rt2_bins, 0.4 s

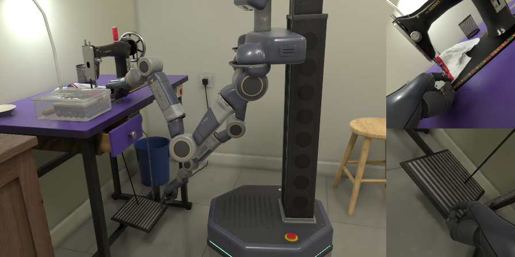R 455 -220 139, -6 0 -100, 99 10 -6, 0, tips 33 78 95, 28 105 123, 5 40 64, -10 38 58, -22 38 54. L 575 77 749, 34 -13 -93, -87 33 -37, 0, tips 33 -78 95, 29 -109 122, 5 -40 64, -10 -37 59, -22 -37 54. Base. Camera 107 1309 1067, 14 -94 -32, -99 -13 -5

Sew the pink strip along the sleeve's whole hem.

0 128 128 128 128 128 128 255 128 128 128 128 130 127 128 128 128 128 128 128 128 128 128 131 127 128 128 128 128 255 128 128 128 127 128 128 128 128 128 128 128 128 128 128 128 128 128 128
